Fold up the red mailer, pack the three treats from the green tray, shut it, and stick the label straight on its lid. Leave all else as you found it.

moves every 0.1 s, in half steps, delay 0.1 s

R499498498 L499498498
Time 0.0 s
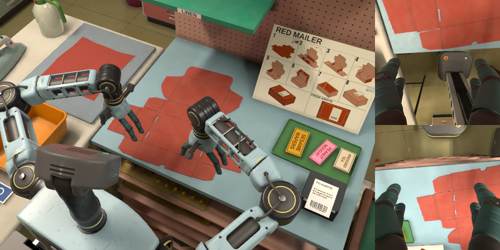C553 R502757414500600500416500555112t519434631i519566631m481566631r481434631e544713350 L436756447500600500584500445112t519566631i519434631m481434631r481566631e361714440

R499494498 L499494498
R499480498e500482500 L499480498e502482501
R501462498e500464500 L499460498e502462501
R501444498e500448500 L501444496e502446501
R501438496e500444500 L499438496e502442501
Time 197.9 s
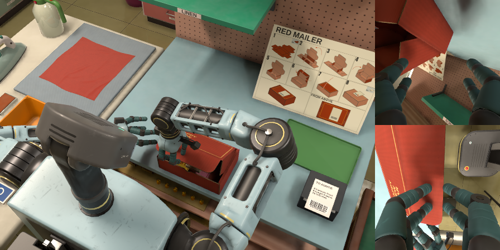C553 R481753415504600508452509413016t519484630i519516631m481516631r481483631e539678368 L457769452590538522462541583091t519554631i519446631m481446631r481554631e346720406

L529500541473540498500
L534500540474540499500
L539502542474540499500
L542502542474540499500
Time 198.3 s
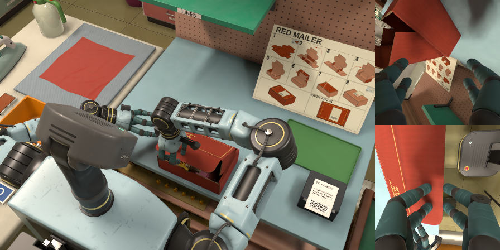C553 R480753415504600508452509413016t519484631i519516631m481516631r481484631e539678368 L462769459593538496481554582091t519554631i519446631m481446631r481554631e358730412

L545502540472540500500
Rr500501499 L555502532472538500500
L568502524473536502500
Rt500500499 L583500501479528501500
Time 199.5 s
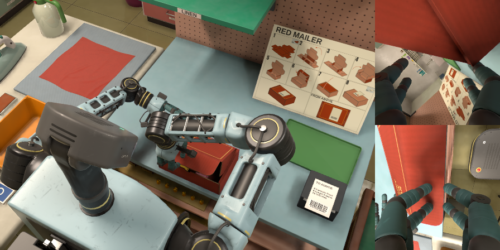C553 R480758414515595526454530416016t519485631i519517631m481517631r481485631e534674370 L486770459585532457506574567093t518555631i519446631m481446631r481554631e394733425

R500530496540500478500t500499500
R501530497542500477500i500497499r500498501
R502530499542500477500m500498499 Lt501497501
R503530501542500477500
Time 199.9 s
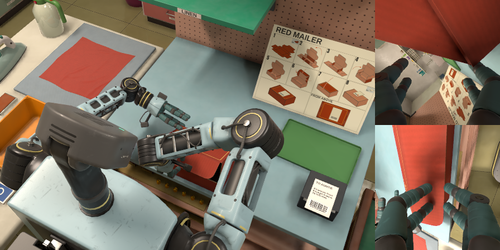C553 R480762413527584547460554426017t519484631i519517632m481517631r481485631e526674374 L486770459584532457506574567093t518556631i519446631m481446631r481554631e394733425

R502530503542500477500i500497499m500497499 Lt501496501
R504530507542500477500
R505530509542500477500i500497499e446558526 Lt500495501
R506528510542500477500e457572521
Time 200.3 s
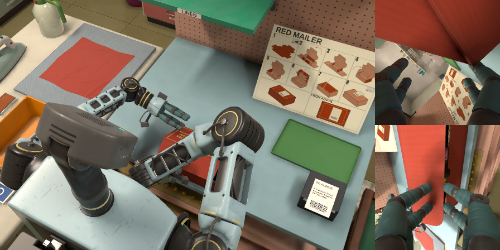C553 R480767414536567565468574441016t519484631i519517632m481517631r481484631e516680379 L486770459584532457506574567093t519556631i519446631m481446631r481554631e394733425

R507526512542500477500e465584516 L501500495498498501500t501494501
R508526514542500477500i500497499e468588510 Lt501494501e497502499
R509524515542500477500e473588505 L500500496
R509520515539500479500e478586499
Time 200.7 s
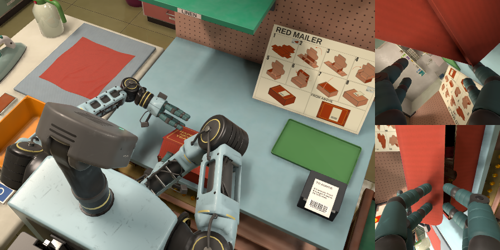C553 R481770416543545578479589461016t519484631i519516631m481516631r481483631e511693381 L487770460585533458505574567093t519555631i519446631m481446631r481554631e393733425

R508516514534500482500i500498499e488574496 Lt501494501
R509510511m500499500e508554493
R510504508502502499500m500501500r500501500e532534490
R510498508484502508500i500501500e550504490 L499500494502500499500
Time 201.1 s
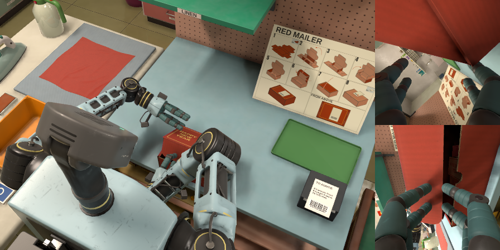C553 R482772419546527585487596477014t519484631i519514630m481515631r481482632e510703380 L487770460585533458505574567092t519554631i519446631m481446631r481554631e393733425

R510496508470502516500i500502501 L498502492507500496500t500494501
R509496506462502518500r500501500 L495504489514500492500
R506496506460500522500 L493504485521500488500
R504498502461500521500r500501500 L492504484522500487500
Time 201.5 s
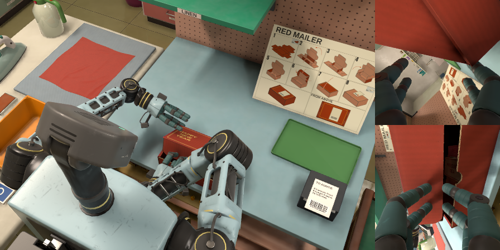C553 R483772420544543579479590462016t519484631i519516631m481516631r481483631e519700379 L486770459585532459507570571091t518553631i519446631m481446631r481554631e391734424

R503500501466500518500 L492504484521500488500
R502502499473500514500 L494504487517500490500t501496501
R503502498482500509500 L497504488514500492500
R502504496485500507500 L495504489514498492500
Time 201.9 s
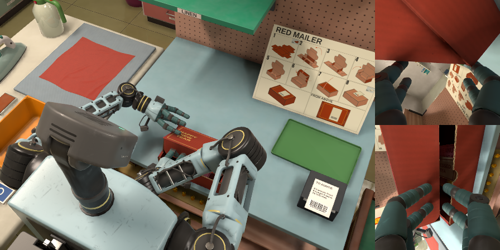C553 R483772420538560570471580447015t519484631i519516631m481516631r481485631e525697377 L485771457588531463512561579090t519553631i519446631m481446631r481554631e388736422

R502508496488502507500r500499501 L494506487515500491500t500497500
R500516496490502506500r500498501 L494506487517500490500t500498500
R498524492r500497501 L494508487519500489500
R498528492t500498501r500496501 L495508489520500490500
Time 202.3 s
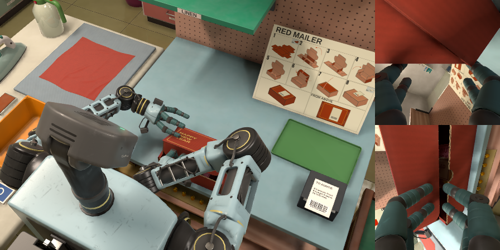C553 R483774419536566566468575442014t519486630i519516631m481516631r481487630e527697376 L485771456589530466514553583091t519552631i519445631m481446631r481554631e385737420

R499528491r500495501 L495508489518500491500t500499500
R500522493t500497501
Rr500495501 L499506494507500496500
Rr500495502 L500504496t500499501
